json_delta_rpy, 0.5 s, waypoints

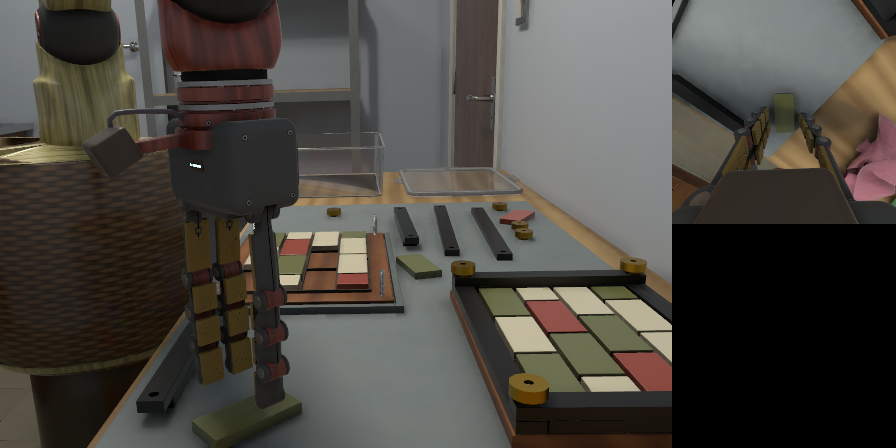R 186 -711 59, 0 -1 -100, 42 -91 0, 48. Camera 140 -1132 268, 26 93 -24, 96 -28 -3

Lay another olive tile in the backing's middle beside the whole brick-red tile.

{"arm": {"position": {"x": -1.3, "y": -0.8, "z": -18.1}, "rotation": {"roll": 0.1, "pitch": 0.0, "yaw": 0.0}}}
